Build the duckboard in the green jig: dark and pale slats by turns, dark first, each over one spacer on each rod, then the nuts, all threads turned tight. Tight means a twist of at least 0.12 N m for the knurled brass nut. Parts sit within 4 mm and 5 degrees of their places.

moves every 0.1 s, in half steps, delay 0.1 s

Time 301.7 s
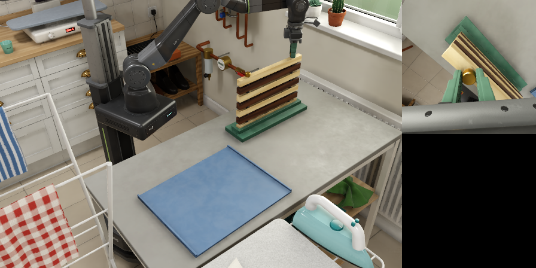C536 R588706681500600500493500400021e495638679

R496498499500610500500
R498498498500612500500
R498498498500612500500
R496498501500612500500
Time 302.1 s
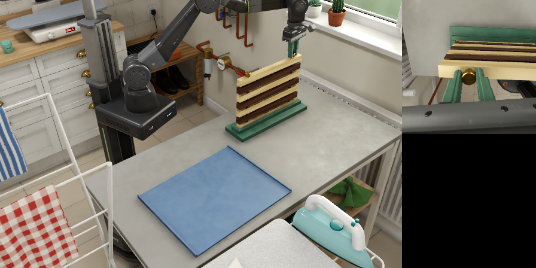C536 R588706681500600500416500446021e495638679

R496498501500612500500
R498498500500612500500
R498498500500612500500
R498498500500612500500
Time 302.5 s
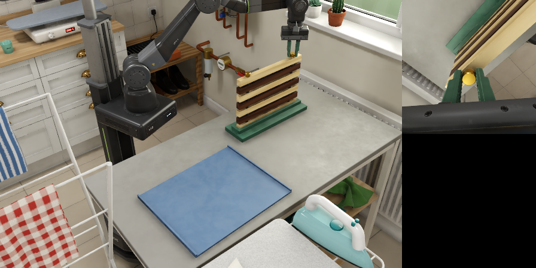C536 R588706681500600500403500526021e495638679

R498498500500612500500
R498498500500612500500
R498498500502612498500
R498498500500612498500
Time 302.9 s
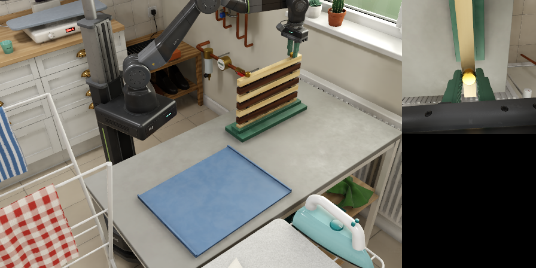C536 R587706681500600500446500584021e495638679

R498498500500612500500
R498498500500612500500
R498498500502612500500
R498498500500612498500
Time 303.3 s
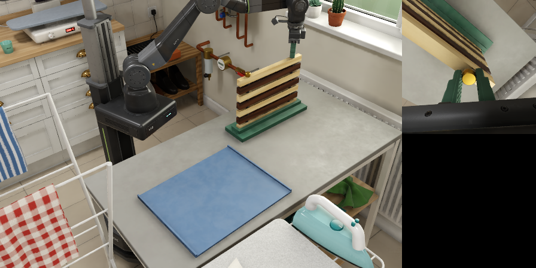C536 R587706681500600500526500597021e495638679

R498498498500612498500
R498498500500612500500
R498498498502612500500
R498498500502612498500
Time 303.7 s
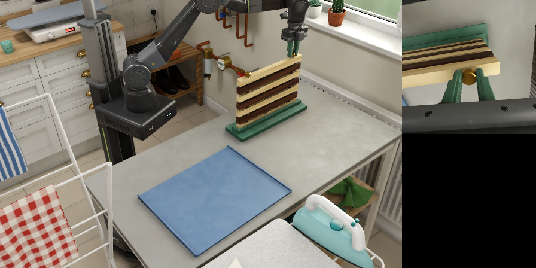C536 R588706681500600500593500536021e495638679

R496498501500612498500
R496498501500612500500
R498498498500612500500
R498498498500610500500
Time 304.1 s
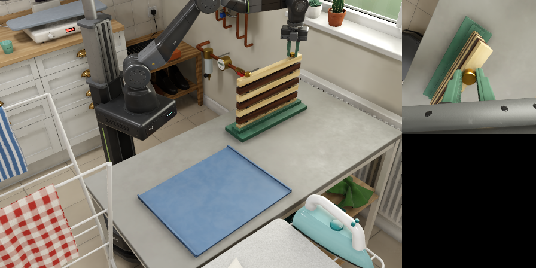C536 R588706681500600500593500464021e495638679

R498498498500600500500
R496498499500586500510
R496498499500558500509
R496498499500532500500
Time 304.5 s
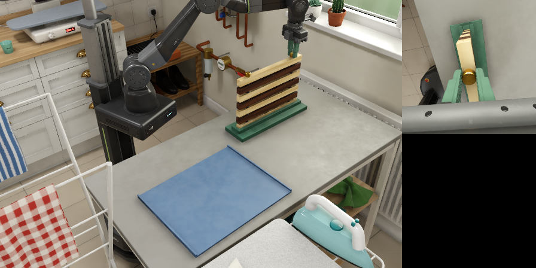C536 R588706681500600500549500413021e495638679

R496498499500514500500
hold
hold
hold
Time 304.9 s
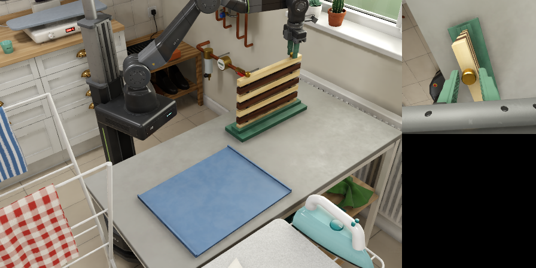C536 R587706681500600500540500409030e495638679

R498496500
hold
hold
hold
R496498499500454498500
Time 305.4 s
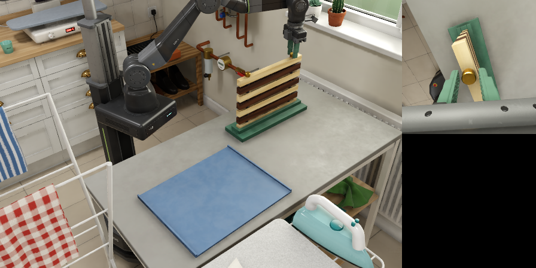C536 R588706681500600500541500409030e495638679

R496498499500406498500
R496498501500388500500
R498498500500388500500
R498498500500388500500
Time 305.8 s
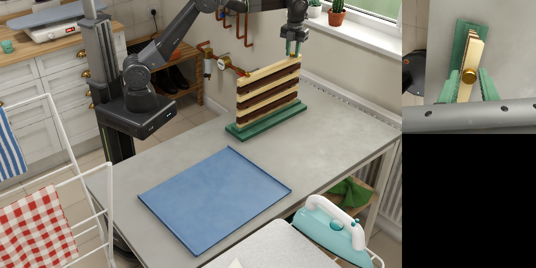C536 R587706681500600500588500452030e495638679

R498498498500388500500
R496498499500388500500
R496498499500388500500
R496498501500388500500
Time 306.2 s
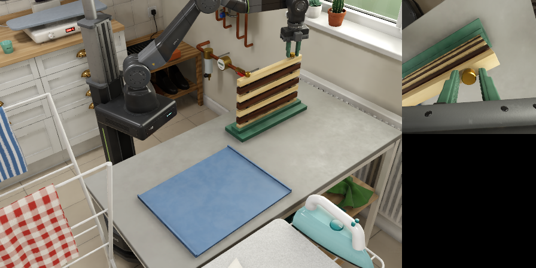C536 R587706681500600500594500533030e495638679

R498498500500388500500
R498498498500388500500
R498498498500388500500
R496498499500388500500
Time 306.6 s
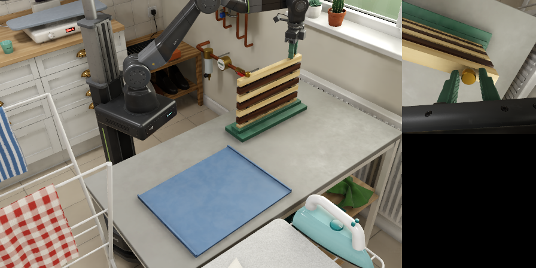C536 R588706681500600500538500592030e495638679

R496498501500388500500
R496498501500388500500
R498498498500390500500
R498498498500390498500
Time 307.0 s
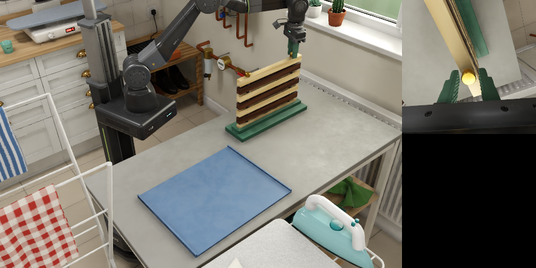C536 R587706681500600500457500590030e495638679

R498498498500388498500
R496496501500388500500
R496496501500388500500
R498498498500388500500
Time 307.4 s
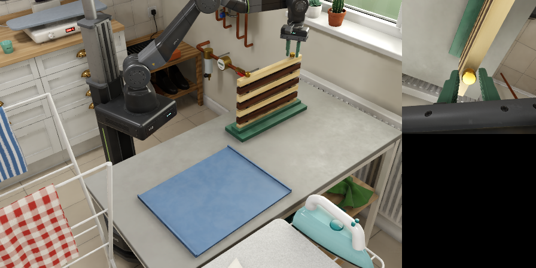C536 R588706681500600500404500529030e495638679

R496498499500388500500
R496498499500388500500
R496498501500388498500
R498498500500388498500
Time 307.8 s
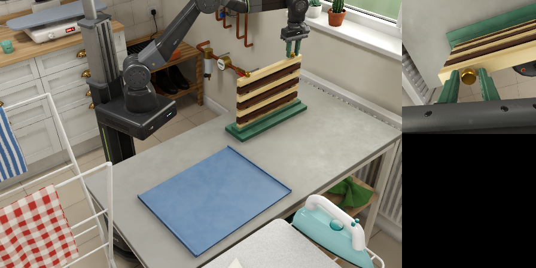C536 R587706681500600500414500448030e495638679

R498498498500390500500
R498498498500400500500
R498498498500414500486
R496498501500442500500
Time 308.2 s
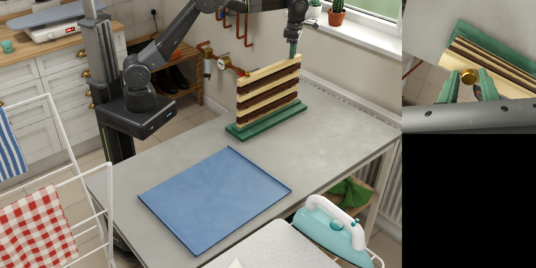C536 R588706681500600500475500403030e495638679

R496498501500470500500
R496498501500488500500
hold
hold
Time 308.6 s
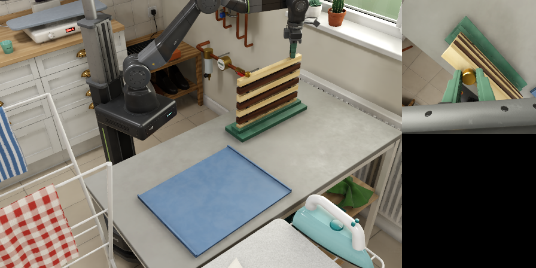C536 R588706681500600500496500400021e495638679

R498496498500500498493
R498496498500500498504
hold
R496498499500500500500
hold
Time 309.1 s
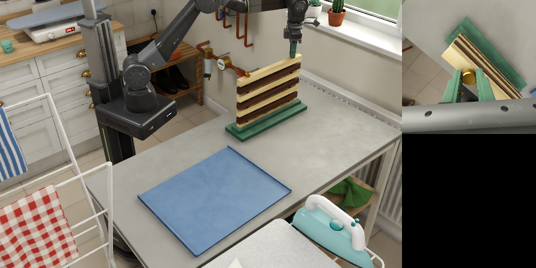C536 R588706681500600500497500400021e495638679

R496498499500508500500
R498498498500546500500
R498498498500588500500
R496498501500608500500
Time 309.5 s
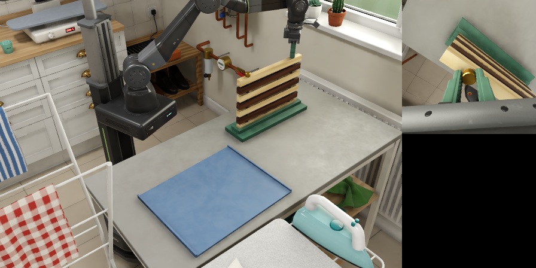C536 R588706681500600500473500404021e495638679

R496498501500612500500
R496498501500612500500
R498498498500612500500
R498498498500612500500
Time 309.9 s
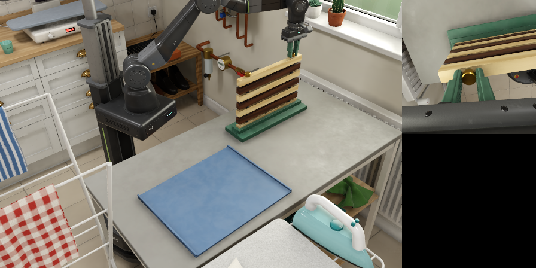C536 R588706681500600500411500455021e495638679

R498498500500612500500
R496498501500612500500
R496498501500612498500
R498498500500612500500
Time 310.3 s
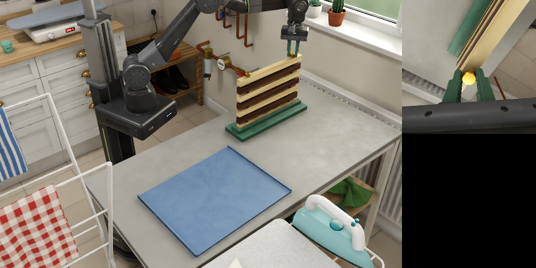C536 R587706681500600500407500536021e495638679

R498498498500612500500
R498498498500612500500
R498498500500612498500
R498498500500612498500
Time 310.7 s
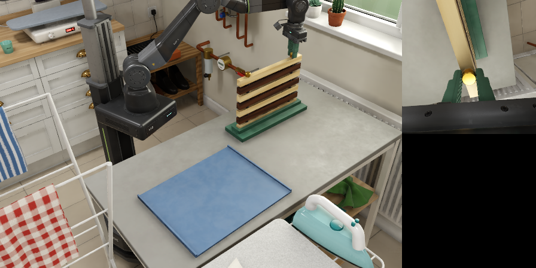C536 R588706681500600500475500597021e495638679

R498498500500612500500
R498498500500612500500
R498498500500612498500
R498498500500612498500
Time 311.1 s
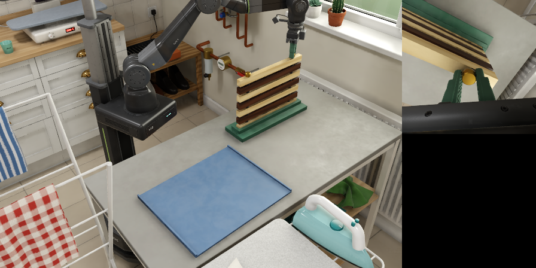C536 R588706681500600500546500589021e495638679

R498498498500612500500
R498498498502612500500
R496498501500612498500
R496498501500612498500
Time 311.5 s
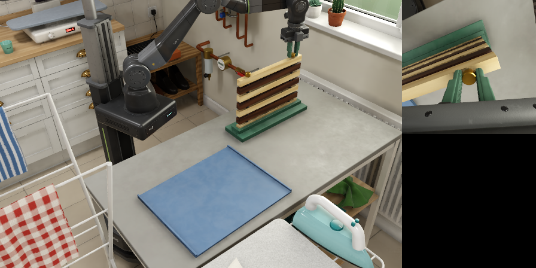C536 R588707681500600500597500525021e495638679

R498498498500612500500
R498498498500612500500
R498498498500610500500
R496498501500600498500
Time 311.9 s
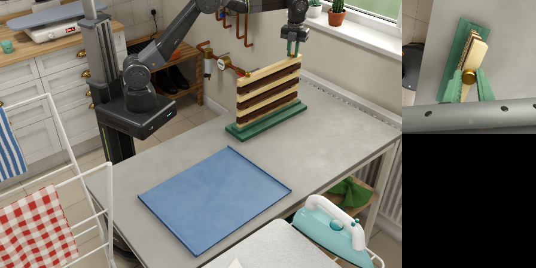C536 R588707681500600500584500445021e495638679

R496498501500586498510
R496496499500558500509
R498496498500530500500
R498496498500512500500
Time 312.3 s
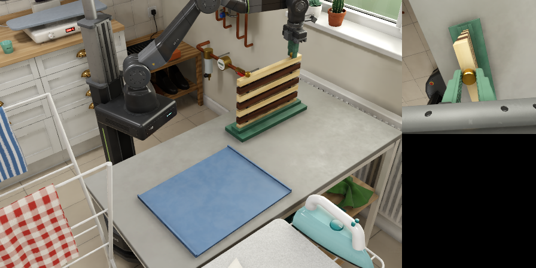C536 R588707681500600500544500410030e495638679

hold
hold
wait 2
R496498501500454498500
R496498501500408498500
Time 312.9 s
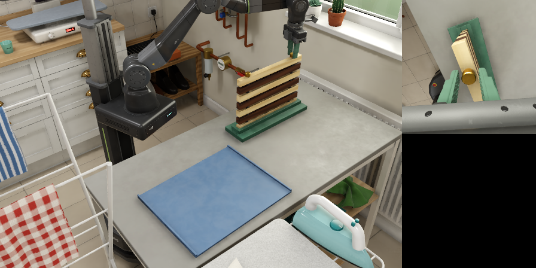C536 R588706681500600500541500409030e495638679

R496498499500390500500
R498498498500388500500
R498498498500388500500
R496498501500388500500
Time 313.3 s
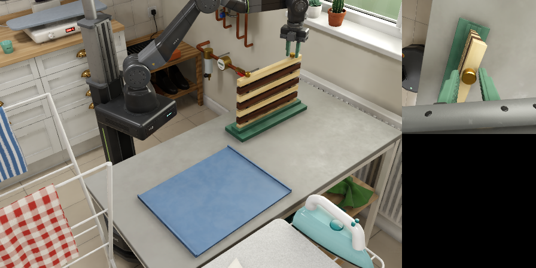C536 R588707681500600500596500471030e495638679

R496498501500388500500
R498498498500388500500
R498498498500388500500
R496498499500388500500
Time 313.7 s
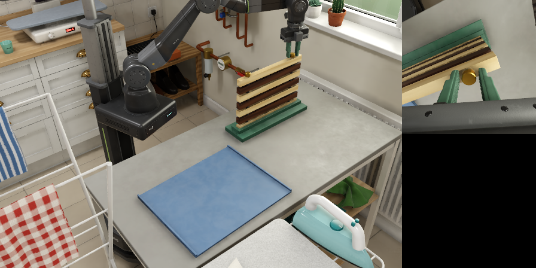C536 R588707681500600500590500543030e495638679

R496498501500388500500
R498496500500388500500
R498498498500388500500
R496498499500388500500
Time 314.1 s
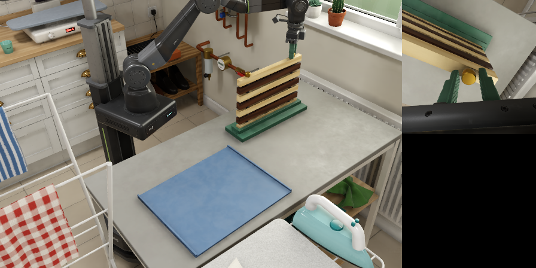C536 R588706681500600500529500596030e495638679

R496498499500388500500
R496498501500388498500
R498498500500388498500
R498496498500388500500
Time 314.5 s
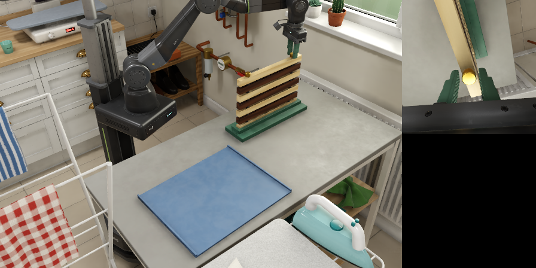C536 R588707681500600500448500585030e495638679

R498498498500388500500
R496498499500388500500
R496498501500388498500
R498498500500388498500
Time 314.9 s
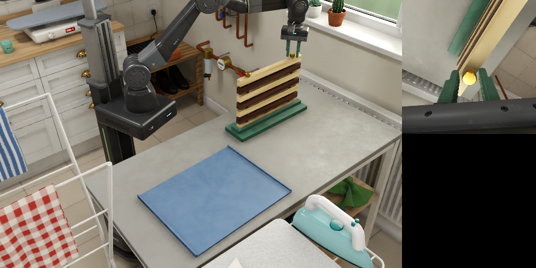C536 R588706681500600500402500518030e495638679

R498498498500388500500
R496498499500388500500
R496498499500388498500
R496498501500390498500
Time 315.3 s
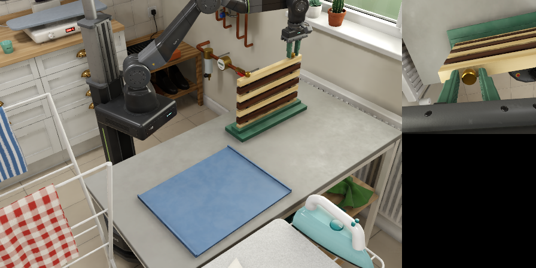C536 R588707681500600500421500439030e495638679

R498498500500400500500
R498498498500416500486
R498498498500444500500
R496496499500468500500
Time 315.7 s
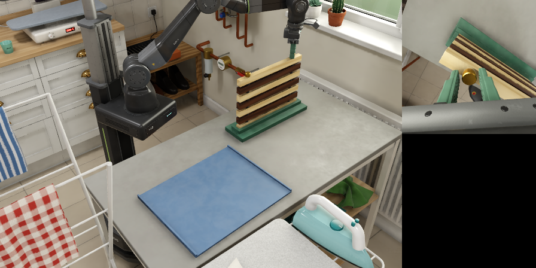C536 R588707681500600500482500402030e495638679

hold
hold
hold
hold
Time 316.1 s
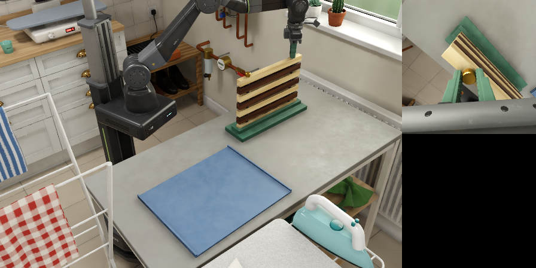C536 R588706681500600500496500400021e495638679

R498498500500500498493
R496498501500500498504
hold
R498498498
hold
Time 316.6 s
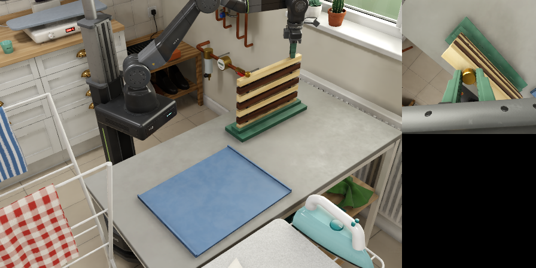C536 R587706681500600500496500400021e495638679

hold
R496498501500532500500
R496498501500578500500
R498498498500606500500
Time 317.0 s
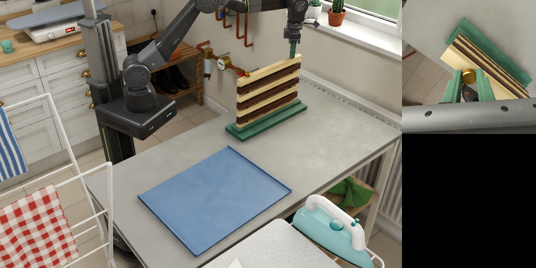C536 R588706681500600500479500402021e495638679

R498498498500612500500
R496498499500612500500
R496498501500612500500
R496498501500612500500
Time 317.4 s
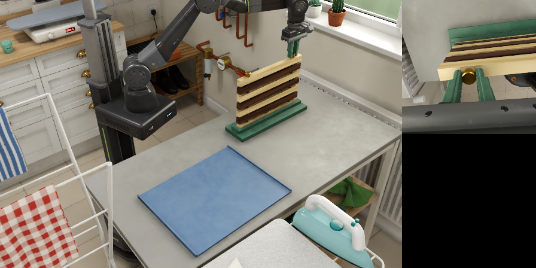C536 R588706681500600500414500450021e495638679

R498498498500612500500
R498498498500612500500
R498498498500612500500
R496498501500612500500
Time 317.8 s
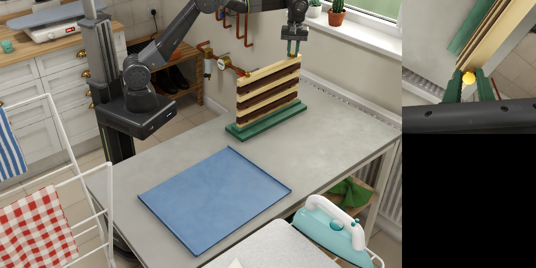C536 R588706681500600500408500540021e495638679

R496498501500612500500
R498498500500612500500
R498498498500612500500
R498498498500612498500
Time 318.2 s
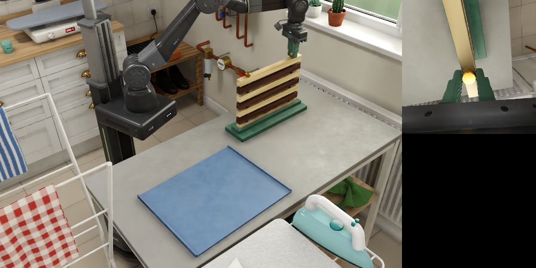C536 R588706681500600500459500591021e495638679

R496498501500612498500
R496498501500612500500
R498498498500612500500
R498498498502612500500
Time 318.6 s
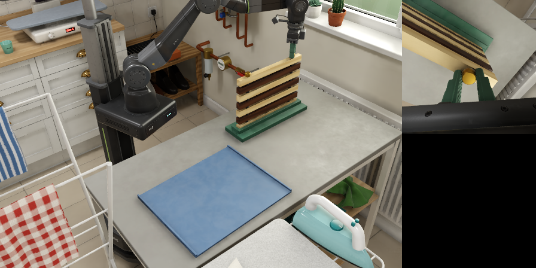C536 R588707681500600500540500592021e495638680

R498498498500612498500
R496498501500612500500
R496498501500612500500
R498498498500612500500
